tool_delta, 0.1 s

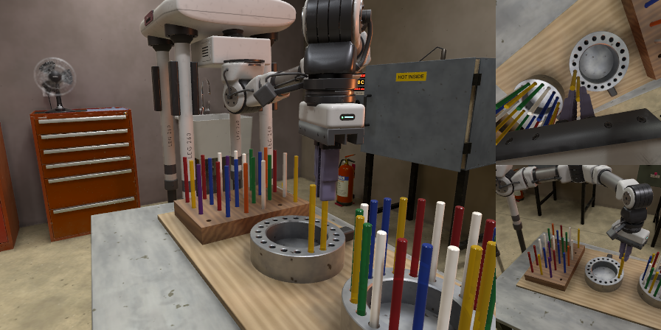R 106 144 445, 0 100 0, -16 0 99, 7. Base. Camera 289, 0 23 97, 100 2 0

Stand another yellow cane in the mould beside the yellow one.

R500500503500500500493 B500500500
